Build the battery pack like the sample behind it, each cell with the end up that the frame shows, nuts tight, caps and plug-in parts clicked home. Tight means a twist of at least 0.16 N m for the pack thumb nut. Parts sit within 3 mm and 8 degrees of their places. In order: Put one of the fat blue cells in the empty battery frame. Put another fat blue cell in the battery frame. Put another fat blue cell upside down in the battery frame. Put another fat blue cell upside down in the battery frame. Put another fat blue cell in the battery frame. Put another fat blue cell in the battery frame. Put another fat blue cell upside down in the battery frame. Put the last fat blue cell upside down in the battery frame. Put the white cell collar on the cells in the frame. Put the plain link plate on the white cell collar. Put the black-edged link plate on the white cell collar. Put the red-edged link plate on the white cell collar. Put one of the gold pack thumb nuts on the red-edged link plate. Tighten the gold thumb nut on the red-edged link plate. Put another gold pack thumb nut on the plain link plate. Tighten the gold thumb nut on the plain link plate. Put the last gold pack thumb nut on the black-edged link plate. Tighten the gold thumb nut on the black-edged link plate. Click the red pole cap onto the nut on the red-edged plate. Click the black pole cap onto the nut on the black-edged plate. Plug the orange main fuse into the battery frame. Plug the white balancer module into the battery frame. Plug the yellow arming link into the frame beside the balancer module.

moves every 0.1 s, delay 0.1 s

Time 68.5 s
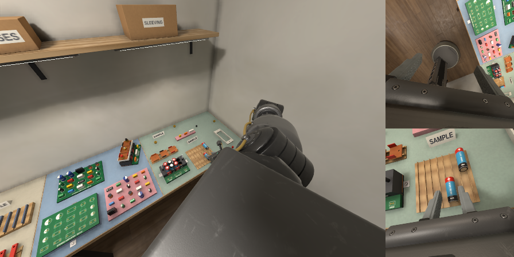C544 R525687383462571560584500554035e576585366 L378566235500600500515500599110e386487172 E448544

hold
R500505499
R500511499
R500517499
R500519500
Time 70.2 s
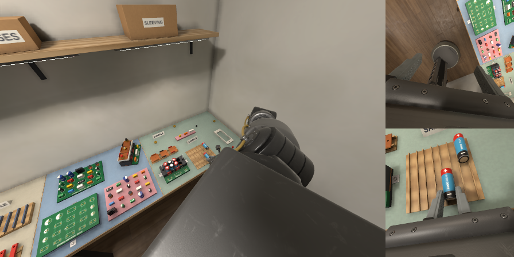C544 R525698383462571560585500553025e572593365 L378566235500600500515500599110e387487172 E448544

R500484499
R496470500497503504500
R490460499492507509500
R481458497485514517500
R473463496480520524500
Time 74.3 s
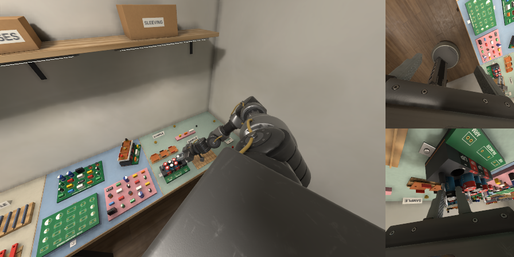C544 R472685376429570510486500401025e561587372 L378566235500600500515500599110e387487172 E448544

hold
hold
hold
hold
R500500500500500500510
R500500500500500500504
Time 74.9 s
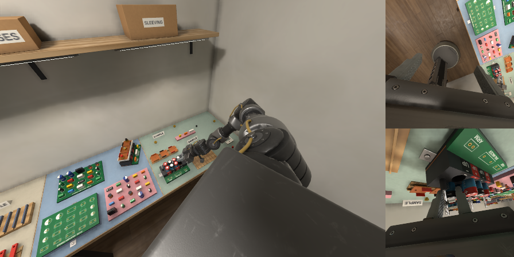C544 R472687376429570510486500401025e560589372 L378566235500600500515500599110e387487172 E448544

hold
hold
R501498499
R500493500
R500484500
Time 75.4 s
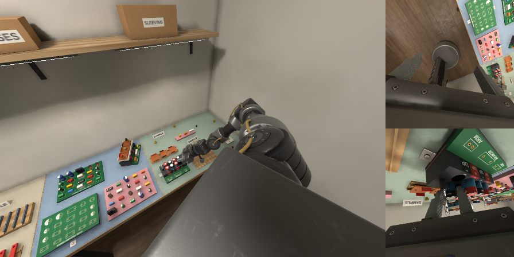C544 R472687376429570510486500401029e560589372 L378566235500600500515500599110e387487172 E448544

R500469500
R502459501502498499500
R511463506513491496500
R521474513526483493500
R528486517533478490500
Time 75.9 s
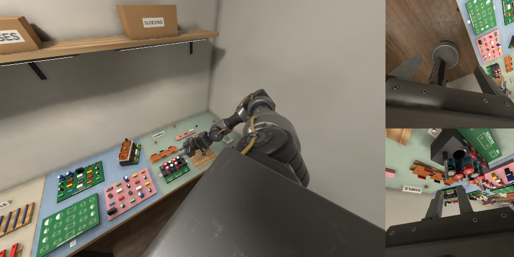C544 R475671378431571513494513401029e568578373 L378566235500600500515500599110e387487172 E448544

R530493518534477489506
R530497518534476488500
R530500518534476486500
R529503518533476485500
R530506517532476483500
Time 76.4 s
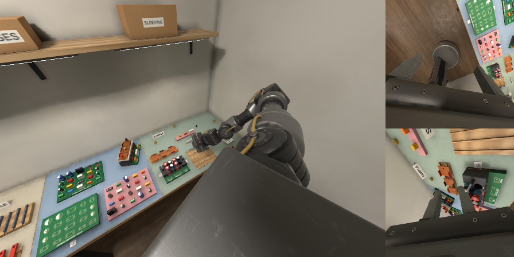C544 R491668387438573530541562434035e577571370 L378566235500600500515500599110e386487172 E448544

R531510518531476481500
R530513518531476479500
R530517517529476478500
R530519517528476476500e497504501
R530520518527476475500e494507502
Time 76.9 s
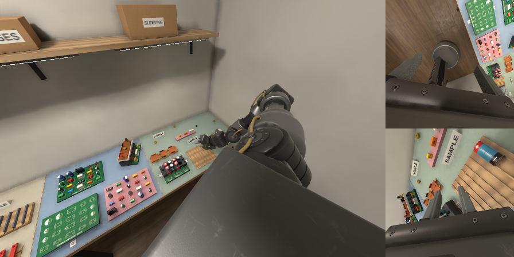C544 R507675396449573545581559497035e579571369 L378566235500600500515500599110e386487172 E448544

R530521518526476474500
R529522515523477475500
R526520514521480477500
R519515511516486483500
R513510507511491488500
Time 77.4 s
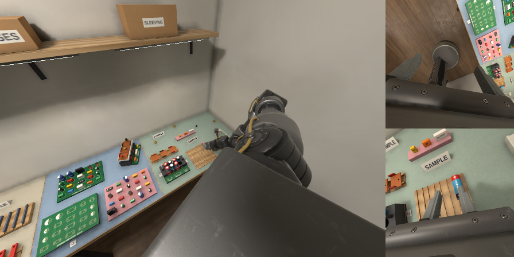C544 R521686405460572557587510548035e576577369 L378566235500600500515500599110e387487172 E448544

R505505503505495494500
R501501500
hold
hold
R500505500
R500512500500501500500
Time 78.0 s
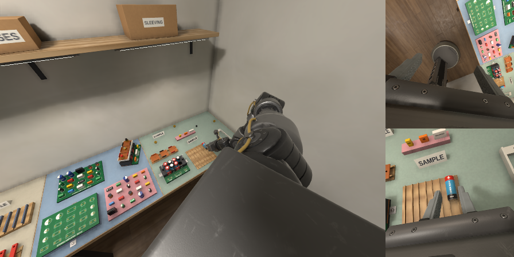C544 R524687406462571560584500554035e575579369 L378566235500600500515500599110e387487172 E448544

R500517500
R499519500
R500517500
R500513500
R500507499
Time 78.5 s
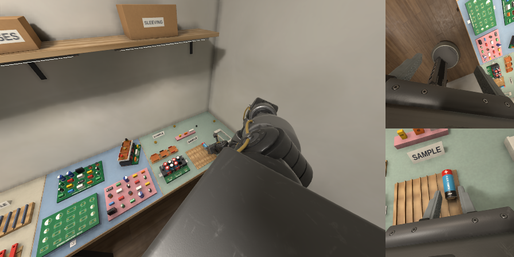C544 R524695406462571560585500553035e571586369 L378566235500600500515500599110e387487172 E448544

hold
hold
R500500500500500500465
hold
hold
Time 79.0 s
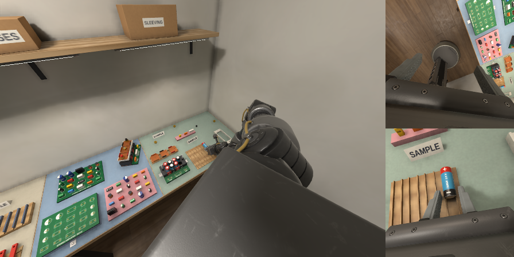C544 R524697406463571560585500553031e570588369 L378566235500600500515500599110e387487172 E448544

R500499500
hold
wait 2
R500493500
R499485499
R497472498498503503500
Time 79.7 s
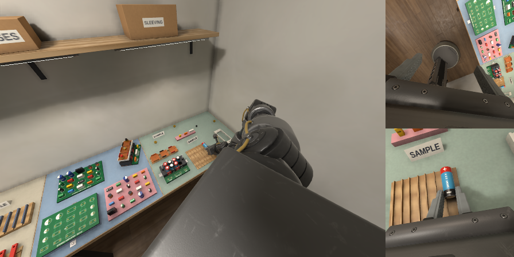C544 R524696406463571560585500553025e571587369 L378566235500600500515500599110e387487172 E448544

R493462494494508508500
R485459489488515516500
R478463483483521523500
R475467481480525526500
R474470481479526526500
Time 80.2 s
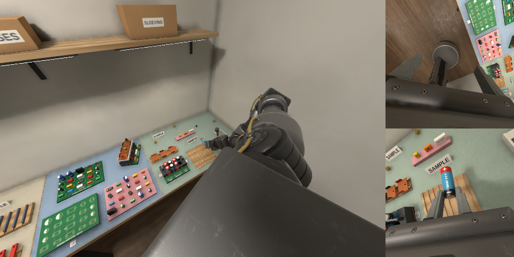C544 R518679401459572557591525533025e579574368 L378566235500600500515500599110e386487172 E448544

R474473482479525525500
R474475481478525525500
R475478481478526524500
R475482481477526523500
R475485481476526522500
